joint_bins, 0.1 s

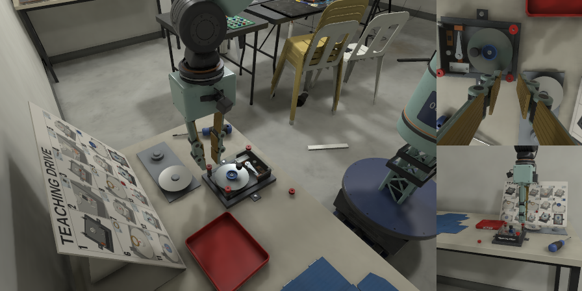R joints 14 56 75 0 49 80, 949 -226 872, 0 0 -100, 100 -6 0, 31. Torso joints 130. Base. Camera 1180 197 1360, -39 -62 -68, -84 55 -3

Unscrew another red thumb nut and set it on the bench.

128 128 128 128 128 128 45 128 128 128 128
